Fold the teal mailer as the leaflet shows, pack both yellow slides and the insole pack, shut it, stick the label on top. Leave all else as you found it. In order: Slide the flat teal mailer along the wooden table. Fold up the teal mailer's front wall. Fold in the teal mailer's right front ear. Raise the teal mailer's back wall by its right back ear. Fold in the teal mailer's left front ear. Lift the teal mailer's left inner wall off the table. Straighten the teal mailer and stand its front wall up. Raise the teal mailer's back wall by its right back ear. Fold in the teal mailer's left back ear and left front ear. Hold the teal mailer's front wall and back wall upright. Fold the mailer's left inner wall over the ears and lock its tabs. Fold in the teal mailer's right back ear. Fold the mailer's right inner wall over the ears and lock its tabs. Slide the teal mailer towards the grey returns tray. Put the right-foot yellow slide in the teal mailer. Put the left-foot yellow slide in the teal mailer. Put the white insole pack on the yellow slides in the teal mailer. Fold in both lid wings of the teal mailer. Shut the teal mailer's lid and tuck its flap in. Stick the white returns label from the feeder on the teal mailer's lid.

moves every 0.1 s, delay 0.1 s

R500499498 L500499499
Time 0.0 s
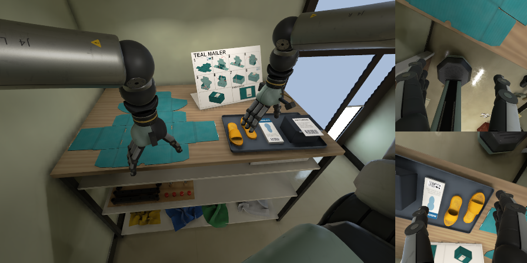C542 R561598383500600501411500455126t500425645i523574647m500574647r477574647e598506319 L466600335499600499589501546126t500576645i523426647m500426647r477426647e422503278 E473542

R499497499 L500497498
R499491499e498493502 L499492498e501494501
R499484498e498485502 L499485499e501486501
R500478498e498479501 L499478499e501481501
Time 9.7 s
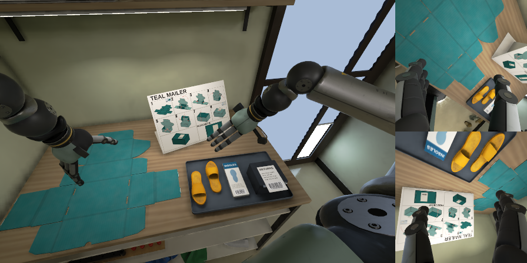C542 R525606370453584527434487426126t500425645i523574647m500574647r477574647e621555313 L414605337499595533555473579126t500576645i523426647m500426647r477426647e380511251 E473542

L446504500511484498500
L446505500510485498500e476526472
L445505500510485498500e477530472
L445505499511484498500e482525474
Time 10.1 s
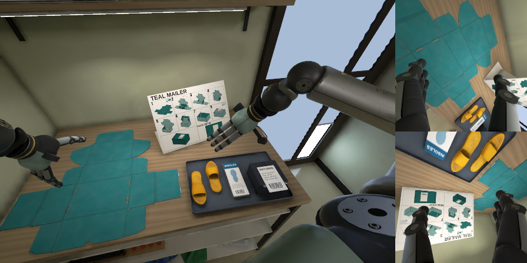C542 R525606370453584527434487426126t500425645i523574647m500574647r477574647e621555313 L390607337493588546534459584126t500576645i523426647m500426647r477426647e369520238 E473542

L445505499511484498500e486519474
L446504500511485498500
L447504500510485498500
L447504500510484498500
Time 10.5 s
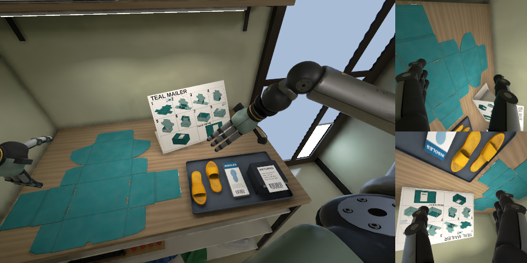C542 R525606370453584527434487426126t500425645i523574647m500574647r477574647e621555313 L366609338484581557513445582126t500576645i523426647m500426647r477426647e362530226 E473542

L453504499510486498500
L473502499506492499500
hold
hold
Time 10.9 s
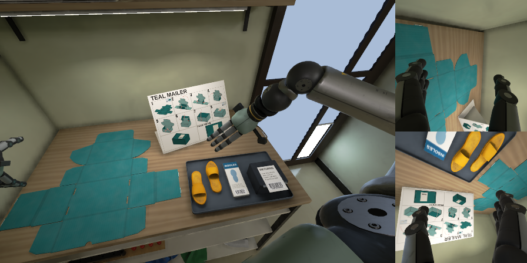C542 R525606370453584527434487426126t500425645i523574647m500574647r477574647e622555313 L347611338475574562497435576126t500576645i523426647m500426647r477426647e360536221 E473542

hold
hold
hold
L501499498
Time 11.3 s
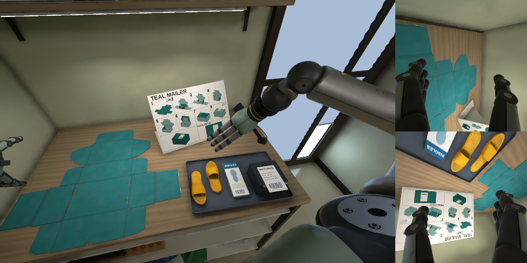C542 R525606370453584527434487426126t500425645i523574647m500574647r477574647e621555313 L347611338474574562497435576126t500576645i523426647m500426647r477426647e360536221 E473542

hold
hold
hold
R499499499
R496500498500499500500
